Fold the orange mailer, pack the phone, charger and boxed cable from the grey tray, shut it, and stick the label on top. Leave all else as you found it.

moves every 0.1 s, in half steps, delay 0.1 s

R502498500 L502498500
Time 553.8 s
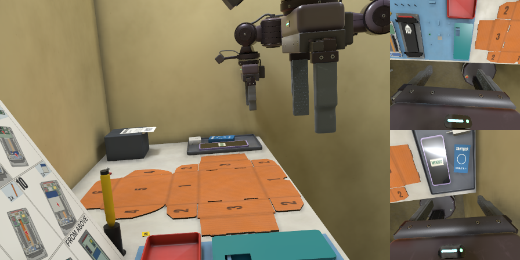C511 R540541541500600500506500600110e628483519 L534522364500600500506500600110e615483402

B502503500
B507511502
B514522504
B521533505
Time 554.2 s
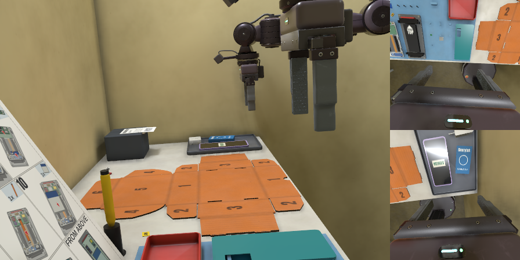C511 R538541539500600499506501600110e627483517 L533521362500600499506501600110e613483400

R495498489 B526541506
B530547507
B532551508
B533552508
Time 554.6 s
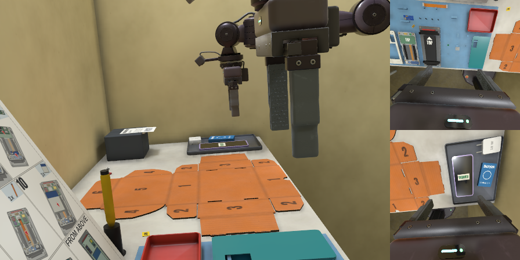C511 R523541517500600500504500600110e613483501 L520522340500600500504500600110e602483383

B532551508
B530548508
B526542507
B521534505
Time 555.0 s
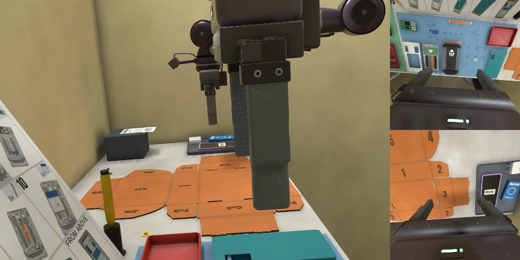C511 R506541493500600500501500600110e597483478 L508522316500600500501500600110e589483360

B515524503
B509513502
hold
hold
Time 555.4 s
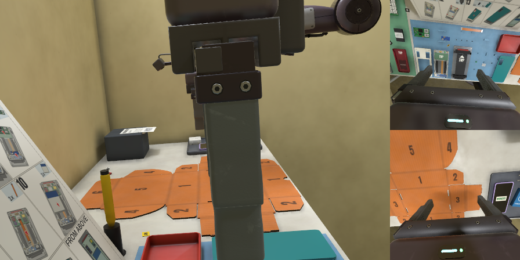C511 R499541482500600500500500600110e589483466 L503523305500600500500500600110e583483348

hold
L500500498
hold
hold
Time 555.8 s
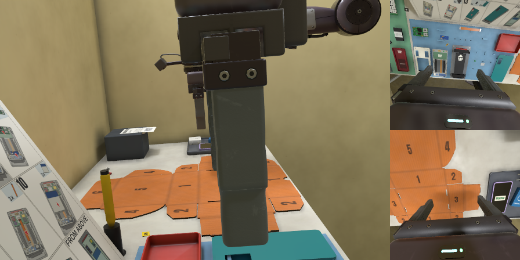C511 R500541484500600500500500600110e589483467 L504522307500600500500500600110e582483349

hold
hold
hold
hold
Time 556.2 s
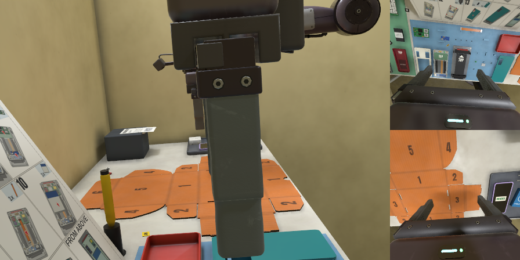C511 R500541483500600500500500600110e589483467 L504522306500600500500500600110e582483348

hold
hold
hold
hold
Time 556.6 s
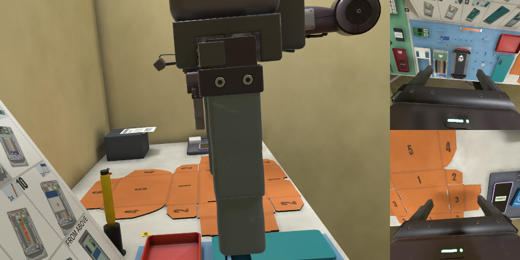C511 R500541483500600500500500600110e589483467 L504522306500600500500500600110e582483348

hold
R511502505499500506460 L512506532500500500460e520504502
R521506509501500510460 L522518565500500500460e544506505
R529506512501500512460 L532524588500500500460e556502505
R533506514500500514500 L534526601e558496501
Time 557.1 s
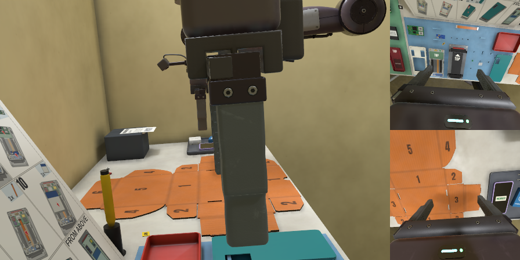C511 R502542484497600500500500600110e593484465 L506524313500600500500500600110e587484349

R534510516500500518460 L535530607e555494497
R534512516500500518460 L532530599500500500460e545494495
R521506509501500510460 L521518559502500500460e524496499
R506500503502500504471e511498509 L506504519502502500465
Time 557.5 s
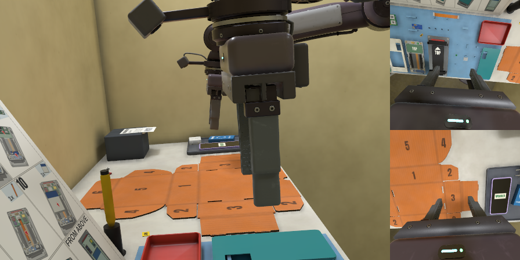C511 R509544487484599500500500600056e602482456 L513531336500600499500501600067e600482349

R500500500e507502525 L500500502
Re503502523 L500500500500500500500
R502500500500500500488e500502520 L502498500500500500486
R514502504499500506500e513498508 L513506528
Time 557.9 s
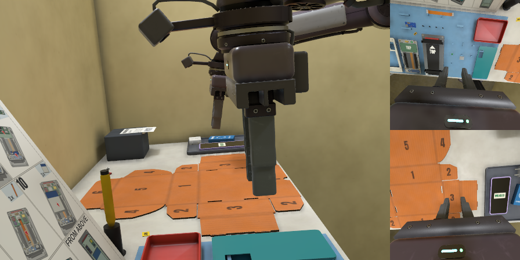C511 R509545488483598501500499600027e604481459 L513532338500600500501500600032e601482349

R531506512498500514493 L526520572500500500489
R542510517500502518500 L534530599
R542512519502502520494e547480480 L538530605500500502494
R538512519502500520500e547480494 L536530605
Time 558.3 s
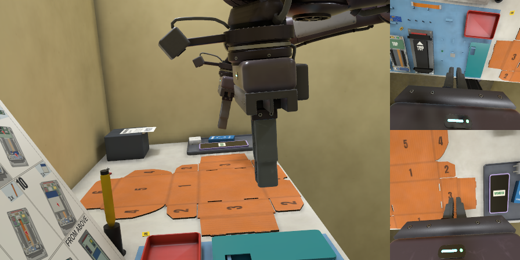C511 R515546490474597500501500600006e611479458 L518536352501600500501500600006e605481347

R537510515500500518500e547480510 L534530605
R533508514500500516500e543482509 L533532607
R531508514500500516500e534482498 L534532605
R527508511500500514500 L534528601
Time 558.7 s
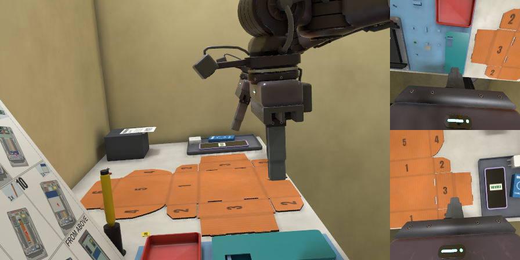C511 R523549494461592501501500600000e622475458 L525543376500600499501501600000e606481345

R525508509501500512500 L533526595
R521506507499500510500 L527522580
R519504506499500508500e521488507 L521518563
R514502504501500506500e519490512 L515510538
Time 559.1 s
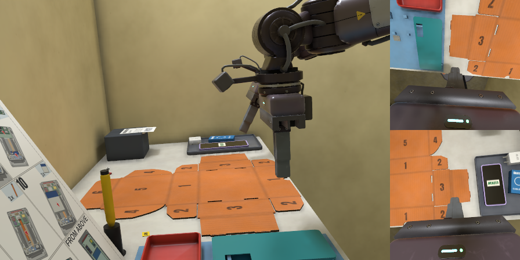C511 R528550496452588500501500600000e627472457 L531549396500600499501501600000e601482347

L508502515
hold
hold
hold
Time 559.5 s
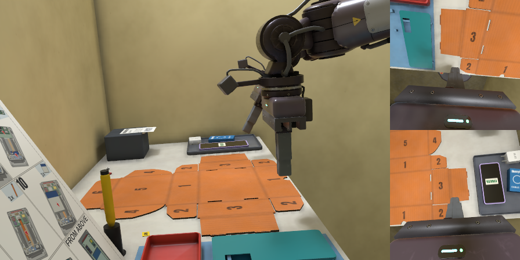C511 R529551497450587501501500600000e629471458 L533551402500600500501500600000e600482349

hold
hold
R502498498 L502498498
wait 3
Re510496519
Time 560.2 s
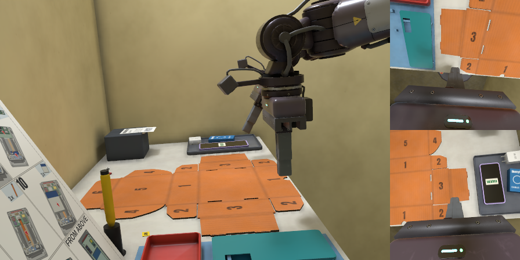C511 R529551497450587501501500600000e629471458 L533550402500600500501500600000e600482349

Re522490549
R502498500e528484568
Re525480576
Re519478577
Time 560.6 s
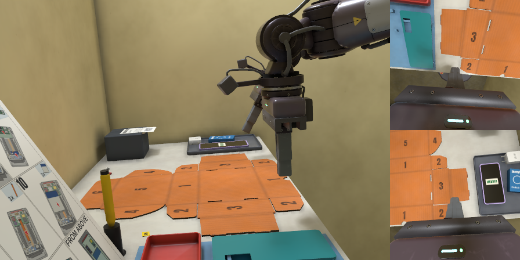C511 R529551497450587501501500600000e633469467 L533551402500600500501500600000e600482349

Re515476576
Re509474578
Re503474577
Re497472576
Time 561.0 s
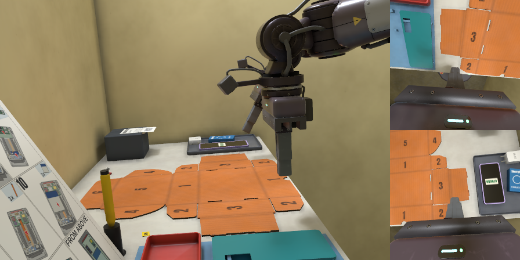C511 R529551497450587501501500600000e636463484 L533550402500600500501500600000e600482349

Re491470575
Re485468575
Re479468572
R502498496e484476550
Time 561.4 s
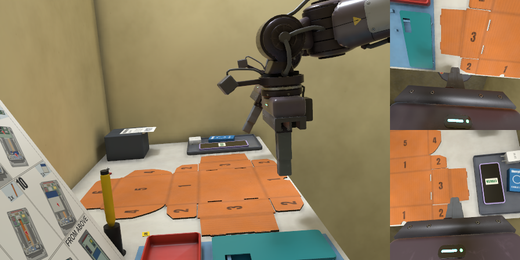C511 R529551497450587501501500600000e634457501 L533550402500600500501500600000e600482349

Re493490521
hold
hold
hold
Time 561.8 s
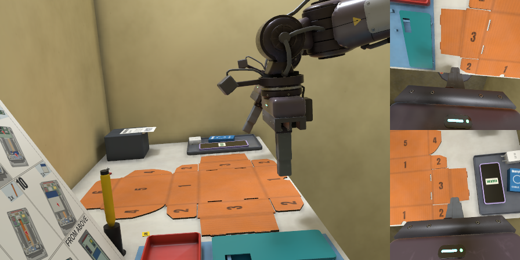C511 R529551497450587501501500600000e631454508 L533551402500600500501500600000e600483349

hold
hold
Le503498490
Le504496482
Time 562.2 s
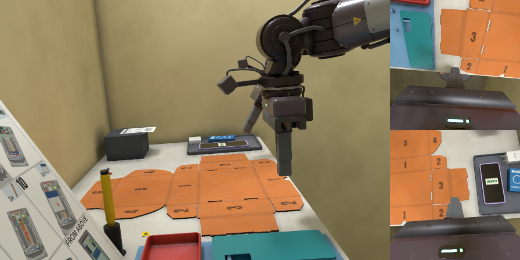C511 R529551497450587501501500600000e631454508 L533550402500600500501500600000e600483349

hold
Le504498486
hold
R502502498500500498500 L502502496e501500488
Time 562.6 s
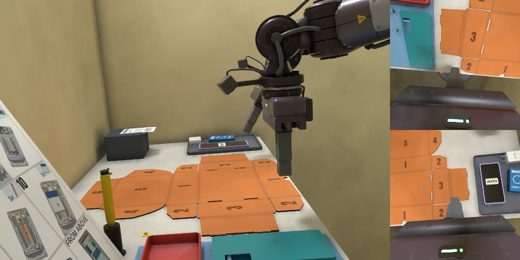C511 R529551497450587501501500600000e631454508 L533551402500600500501500600000e600482345

R511518495498500484500 L506518501e503500494
R521536492498500464500 L510538501e503500504
R525548493500500452500 L509550505502502500500e505500513
R529552493498500447500 L509552505e503502512
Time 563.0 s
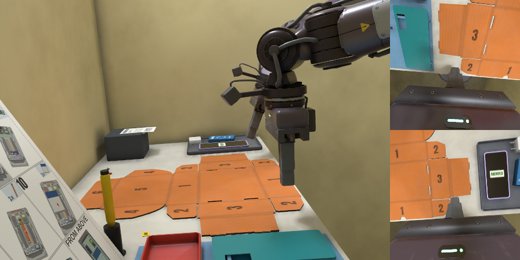C511 R532556496467594500501500600000e627457509 L534556402500600500501500600000e601482344

R527546493498500451500 L510546503
R521534492499500462500 L510536501
R513526492501500478500 L508528501
R507522495 L504522500
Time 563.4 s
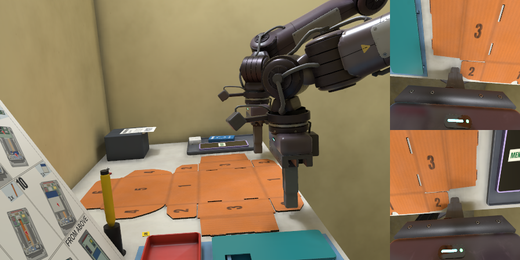C511 R537566495498600500501500600000e612468505 L536566403500600500502500600000e601482347

R502516496 L502516500
R502510496 L502512502
R501506494 L502506504
R499502490 L499502506
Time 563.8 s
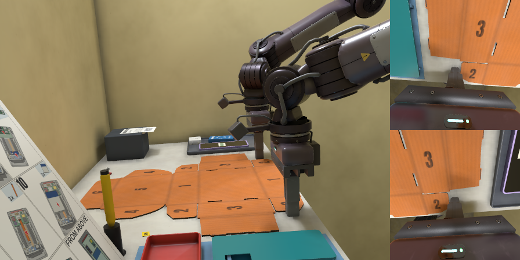C511 R537569494500600500501500600000e610470504 L536569404500600500502500600000e600482348

R500502486 L501502510
R500500484 L500500514
R501490488 L501490510
R501478490 L501478506
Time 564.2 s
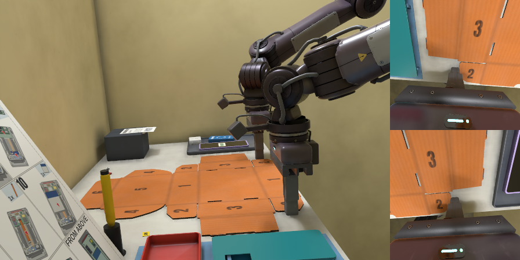C511 R537569493500600501501499600000e610470503 L536569405500600500502500600000e599483349

R502468484 L503466510502500500500
R502464480 L504462515
R503464474 L504464521
R501468472 L504468521
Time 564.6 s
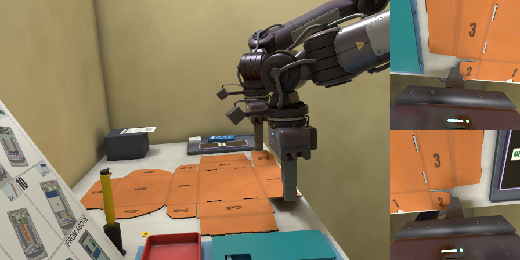C511 R537562492500600501502499600000e612470503 L536563407500600499502501600000e599483348

R501486492 L502484502
R502510516 L500506480
R503536527 L502534470
R501552522 L503554474
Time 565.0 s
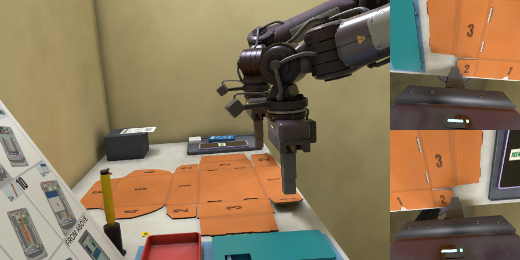C511 R537562492500600500501500600000e612470502 L536561406500600500502500600000e599482347

R502536504 L501538494
R502506486 L501508512
R502484480 L502484516
R502470482 L503470512
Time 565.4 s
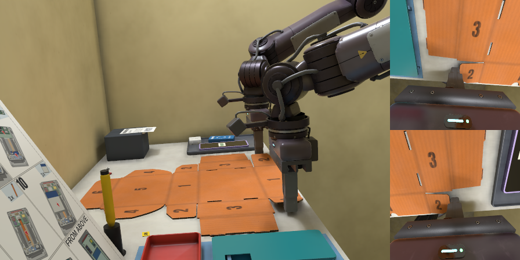C511 R537568493500600500501500600000e610470503 L536568406500600500502500600000e600483349

R503464478 L502466516
R501466472498500500500 L503466523
R500472466 L503470529
R501476462 L502474534
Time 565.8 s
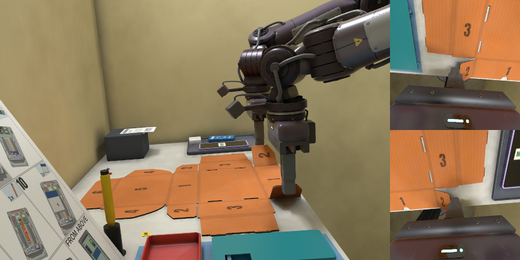C511 R537560489500600500501500600000e612471501 L536560409500600500502500600000e598483348

R500480454 L503480543
R500486452 L503486545
R500490452492500501500 L503490543508500499500
R501498456486500500500 L503496543516500500500
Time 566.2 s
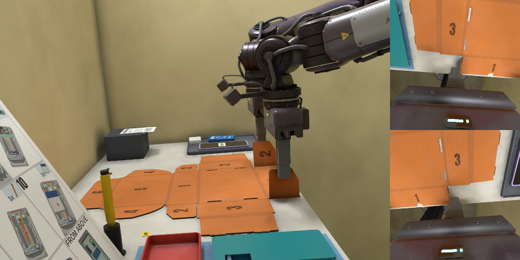C511 R537557479500600499501501600000e613473497 L536557419500600501502499600000e594483351

R501508458484500500500 L505510539518500500500
R503520460482500502500 L504520537518500500500
R502528466482500502500 L502526531516500500500
R501530474486500500500 L501530524514500500500
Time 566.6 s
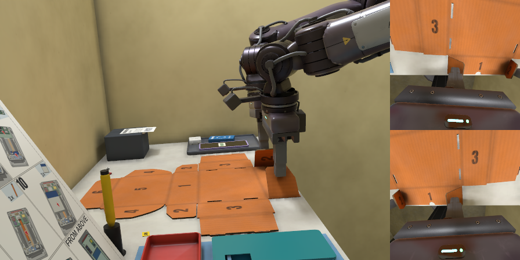C511 R537560470499599486501514599000e613474493 L536560428500599514502486599000e599483359

R500528482490500501500 L502530516510500499500
R499524488 L501524508508500501500
R501518492498500500500 L502518502504500500500
R503508494 L504510500
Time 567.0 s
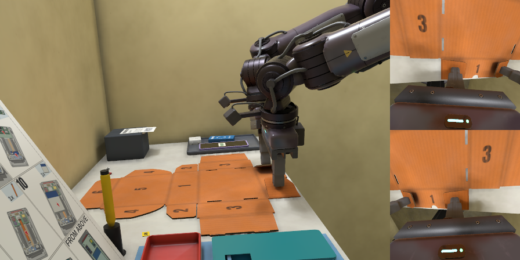C511 R537566467499598479501521598000e611475492 L536566431500598521502479598000e601482364

R502480498 L502480498
R502448502 L501448494
R488432513502500500500 L488432484498500500500
R471432525506500501500 L471432472494500501500
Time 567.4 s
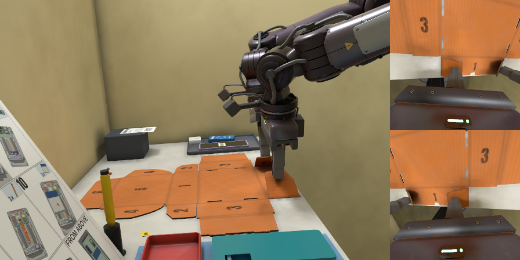C511 R537559467499598479501521598000e612475492 L536559431501598521502479598000e602482363

R445456542510500499500 L441456457490500501500
R421486557514500498500 L418486446486500500500
R410498564516500498500 L408500442484500500500
R412500562516500500500 L407502440484500500500
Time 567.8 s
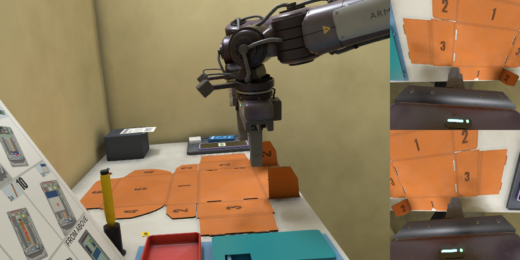C511 R522552478500599487502513599000e600478493 L522552421500599512502488599000e595483361

R414506560516500500500 L411506441486500500500
R417514554514500500500 L414514445488500501500
R422526545510500501500 L421528456492500501500
R429538534 L427540467496500502500
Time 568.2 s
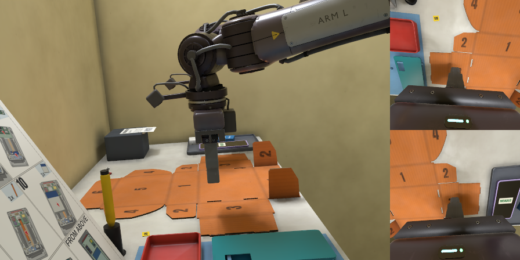C511 R503555491500600498502502600000e581477497 L501555408500600502502498600000e580483362

R445540523 L444540477
R460532515 L460532485
R479518506502500502500 L479518489
hold
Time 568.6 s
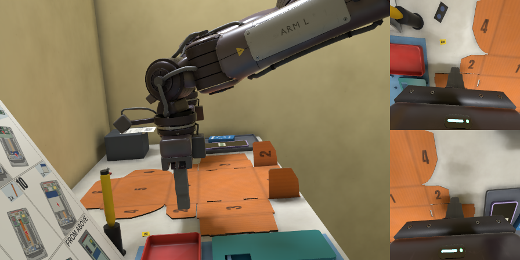C511 R491563496500600499502501600000e568474498 L490563404501600500502500600000e568481366

hold
hold
hold
hold
